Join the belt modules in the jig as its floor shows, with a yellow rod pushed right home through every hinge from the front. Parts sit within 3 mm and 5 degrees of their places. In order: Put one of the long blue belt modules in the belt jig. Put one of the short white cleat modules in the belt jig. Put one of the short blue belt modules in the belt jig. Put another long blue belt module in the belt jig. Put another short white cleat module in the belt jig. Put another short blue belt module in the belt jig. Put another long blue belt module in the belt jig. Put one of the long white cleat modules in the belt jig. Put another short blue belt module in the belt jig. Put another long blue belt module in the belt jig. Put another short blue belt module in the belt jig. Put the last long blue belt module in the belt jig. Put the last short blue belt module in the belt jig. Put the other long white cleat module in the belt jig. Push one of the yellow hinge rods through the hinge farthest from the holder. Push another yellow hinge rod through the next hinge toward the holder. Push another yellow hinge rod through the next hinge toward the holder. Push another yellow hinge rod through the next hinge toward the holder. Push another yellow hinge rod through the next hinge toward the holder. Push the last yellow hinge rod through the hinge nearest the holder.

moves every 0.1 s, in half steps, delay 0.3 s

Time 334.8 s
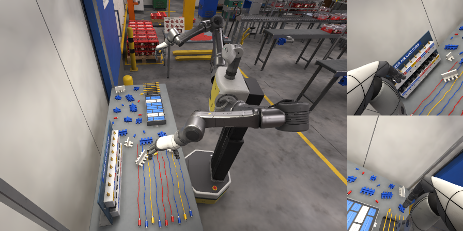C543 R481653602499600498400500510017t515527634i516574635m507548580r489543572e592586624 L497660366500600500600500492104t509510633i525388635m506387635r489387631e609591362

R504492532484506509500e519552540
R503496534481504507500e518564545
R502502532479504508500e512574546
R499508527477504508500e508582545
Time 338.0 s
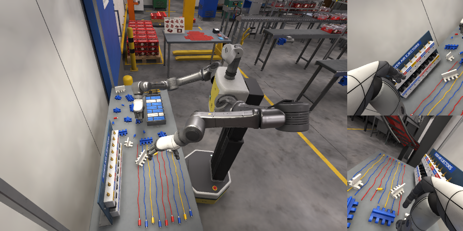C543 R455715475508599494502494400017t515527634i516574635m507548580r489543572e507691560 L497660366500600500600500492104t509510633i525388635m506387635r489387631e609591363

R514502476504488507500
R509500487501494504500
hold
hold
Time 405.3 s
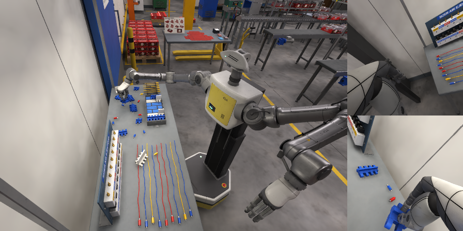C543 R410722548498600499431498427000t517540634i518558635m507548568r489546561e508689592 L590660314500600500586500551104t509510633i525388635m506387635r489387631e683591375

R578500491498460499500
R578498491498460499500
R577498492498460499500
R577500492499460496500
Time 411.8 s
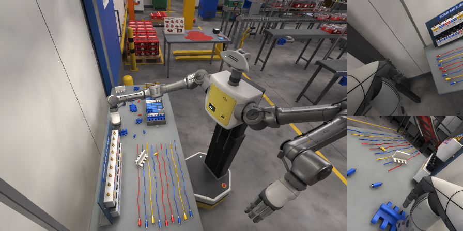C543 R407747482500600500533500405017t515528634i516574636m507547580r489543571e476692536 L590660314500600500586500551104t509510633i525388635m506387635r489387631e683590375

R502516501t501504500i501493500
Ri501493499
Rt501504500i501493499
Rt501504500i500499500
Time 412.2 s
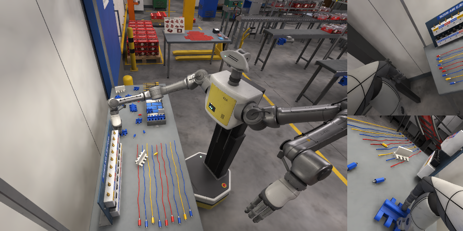C543 R407753482500600500532500405007t516533634i517565636m507547580r489543571e477693534 L590660314500600500586500551104t509510633i525388635m506387635r489387631e683590375

Rt500502500
Rt501506498i501493498m500500499r500500499
Rm500500497r500500498
Rt501507498i501492498r500500497
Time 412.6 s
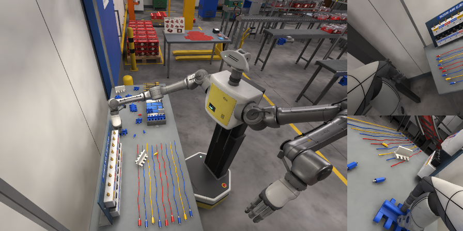C543 R408753482500600500532500405002t516536634i518561636m506547580r489543571e477693534 L590660314500600500586500551104t509510633i525388635m506387635r489387631e683590375

Rt501508498i501493497m500500497r500500497
Rt501509498i501492497m500500497r500500497
R502494501t501510497i501491497m500500497r500501497
R502470501t501511497i502490497m500500497
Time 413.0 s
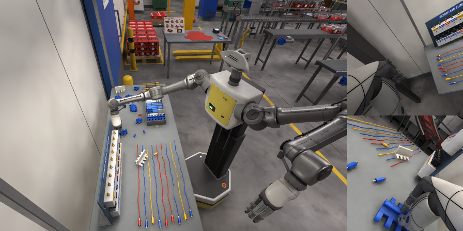C543 R408753482500600500532500405000t516538634i518558635m506547577r489543568e477693534 L590660314500600500586500551104t509510633i525388635m506387635r489387631e683590375

R503442503t501512496i502488495m500500497r500501498
R508414508t501514496i502486495m500500497r500501498
R516398514t501515495i502485494r500501498
R527398524499502498500t501516495m500501498r500501498
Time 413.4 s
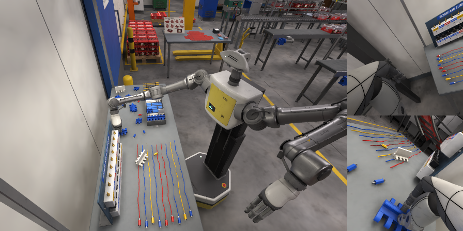C543 R408747482500600500532500405000t517539634i518558635m507547573r489545565e477692536 L590660314500600500586500551104t509510633i525388635m506387635r489387631e683590375

R538410533t501517494i503483493m500501498
R550436547499504498500t501518493i503482492r500500498
R561460556498506499500t502519493i504481492m500500498r500500499
R574482567498506499500t502519493r500501499
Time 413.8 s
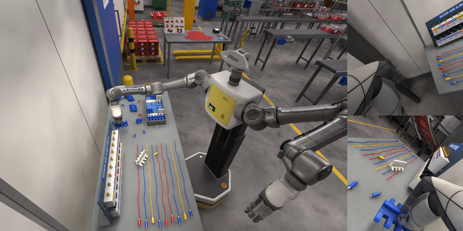C543 R413727486500600500532500405000t517539634i518558635m507548570r489546562e478689548 L590660314500600500586500551104t509510633i525388635m506387635r489387631e683590375

R582494573499506496500t502519493r500501499
R587498576499506496500t501519493m500500499
R585498577497506497500t501519493
R585500577498506499500t501519493
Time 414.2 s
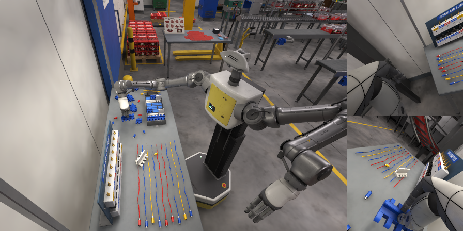C543 R427722500499600500527500404000t517539634i518557635m507548569r489547561e489692568 L590660314500600500586500551104t509510633i525388635m506387635r489387631e683590375

R584500575499506498500t501519493
R587500576499506496500t501519493
R585498577499508496500t501519493
R585498577499508498500t501519493
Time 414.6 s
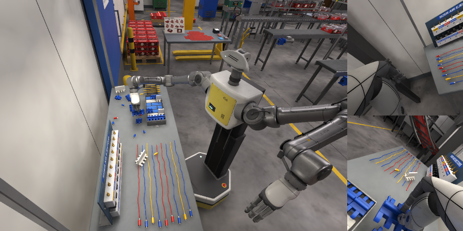C543 R445722515499600499523499403000t517539634i518557635m507549568r489547560e506693587 L590660314500600500586500551104t509510633i525388635m506387635r489387631e683590375

R587500576499506498500t501519493
R587500576499506496500t501519493
R582502573499506496500t501519493
R568510560499504498500t501519493
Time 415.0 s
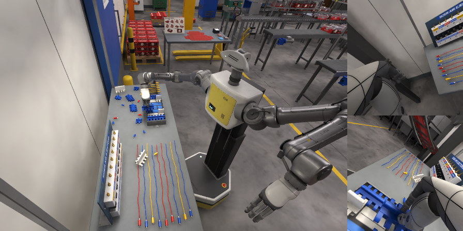C543 R463722531500600498517498402000t517539634i518557635m507549568r489547560e526692602 L590660314500600500586500551104t509510633i525388635m506387635r489387631e683590374

R549522545501504498500t501519493
R528536526501502498500t501519493
R511548511t501519493
R503552503t501519493
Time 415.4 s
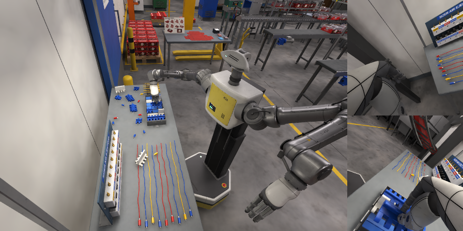C543 R478724544501600497514497401000t517539634i518557635m507549568r489547560e545692608 L590660314500600500586500551104t509510633i525388635m506387635r489387631e683591374

R502546499t501519493
R502528499t501519493
Rt501519493
R502498501t501519493
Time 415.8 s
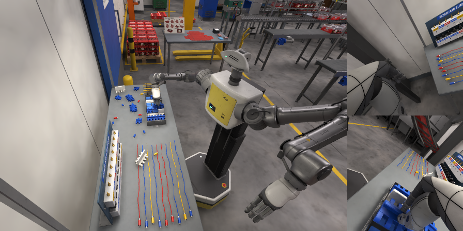C543 R479735545502600497514497401000t517539634i518557635m507549568r489547560e549696607 L590660314500600500586500551104t509510633i525388635m506387635r489387631e683590374

Rt501519493
Rt501519493
R498500499498502501500t501519493
R497504497t501519493e498514492
R497504497498500501500t501519493e498512492
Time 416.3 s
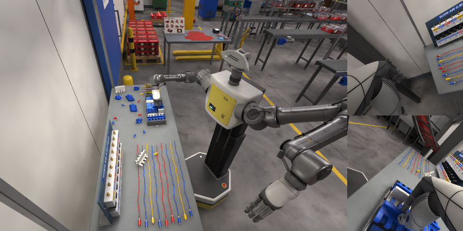C543 R479736545501600498514497401000t517539634i518557635m507549568r489547560e549697607 L590660314500600500586500551104t509510633i525388635m506387635r489387631e683590374

R499504498t501519493
R502506499t501519493
R502508501t501519493
R502512501t501519493
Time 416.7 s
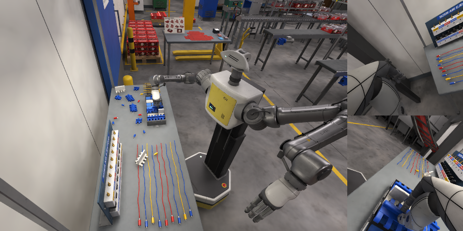C543 R478737544501600496513496401000t517539634i518557635m507549568r489547560e549698606 L590660314500600500586500551104t509510633i525388635m506387635r489387631e683590374

R502516501t501519493
R502516501t501519493
R502512501t501519493
R502506499t501519493
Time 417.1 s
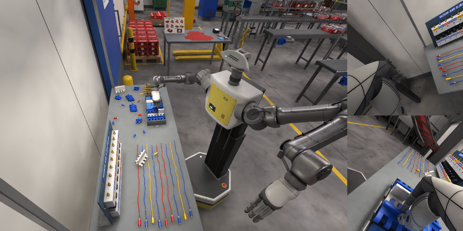C543 R478740544501600496513496401000t517539634i518557635m507549568r489547560e549700605 L590660314500600500586500551104t509510633i525388635m506387635r489387631e683590374

Rt501519493
Rt501519493
Rt501519493
Rt500514495i502486494
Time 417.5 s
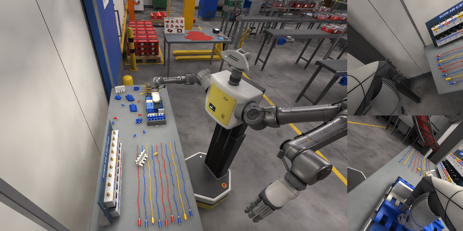C543 R478742544501600496513496401000t517539634i518557635m507549568r489547560e550700605 L590660314500600500586500551104t509510633i525388635m506387635r489387631e683590374

Rt500505498i501495498
R501496502t500499500i500501500
hold
Ri500501500
Rt500499500
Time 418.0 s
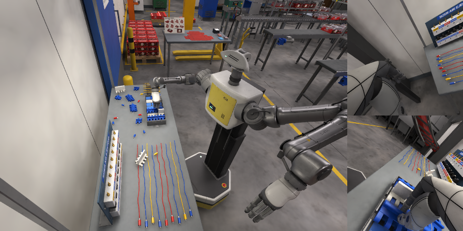C543 R478742544501600496513496401000t517538634i518558635m507549568r489547560e550700605 L590660314500600500586500551104t509510633i525388635m506387635r489387631e683590374

R502496499t500497500i500503500
R502482499t499493500i499509500m500499503r500499503
R502466499t499491500i499512500m500498505r500499506
R503450495t499492500i499511500m500497505r500499506
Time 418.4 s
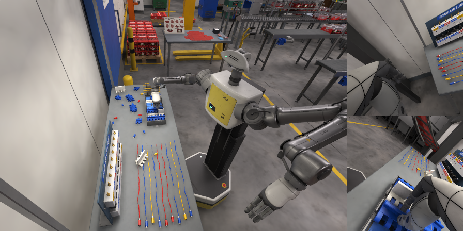C543 R478742544501600496513496401002t516536634i518560636m507549568r489547560e550700605 L590660314500600500586500551104t509510633i525388635m506387635r489387631e683590374

R501442487499496502500t499496500m500500506r500499506
R498448469499492502500t500499500m500500505r500498505
R492460448499486504500t500501500m500501505
R488476425498480507500r500499502
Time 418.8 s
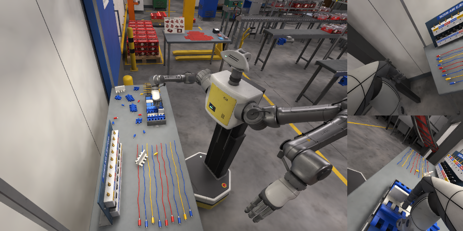C543 R478734543501600496513496401016t515527634i517572635m507546573r489545567e547697606 L590660314500600500586500551104t509510633i525388635m506387635r489387631e683590374

R485488407499476511500
R487496396497476511500m500500501
R486498394495474512500e424526450
R486498394495474512500e424528442
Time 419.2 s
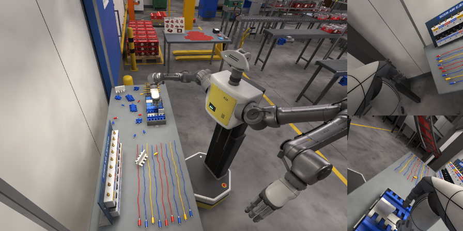C543 R476726531497600496525496403017t515527634i517574636m507547579r489543571e535696603 L590660314500600500586500551104t509510633i525388635m506387635r489387631e683590374

R486498394495474512500e425526435
R486498394493472512500
R486500394492472510500
R484500395492474510500
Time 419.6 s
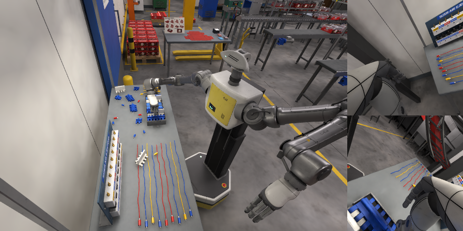C543 R472726508490599493543498410016t515528634i517574636m507546579r489543571e518700591 L590660314500600500586500551104t509510633i525388635m506387635r489387631e683590374

R484498395490474511500
R484498395490474511500
R484498395490474511500e447520404
R484500395490474511500e453518401
